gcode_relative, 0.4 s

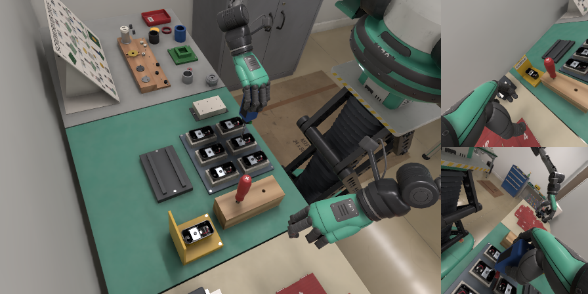R 366 -124 1004, -1 11 -99, -12 99 11, 36, tips 14 20 124, 21 71 125, 4 72 125, -13 68 122, -27 67 109. L 441 243 1005, -1 -3 -100, -97 26 0, 54, tips 15 -12 124, 23 -81 125, 6 -81 126, -10 -40 66, -21 -40 59. Base. Camera 775 337 1584, -35 -49 -80, -89 45 11

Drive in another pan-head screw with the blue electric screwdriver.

T1 G91 G1 X-0.2 Y0.6 Z-17.2 A0.1 B0.0 C-0.4 S20.6
T2 G91 G1 X0.0 Y0.0 Z0.0 A0.0 B0.0 C0.0 S53.9
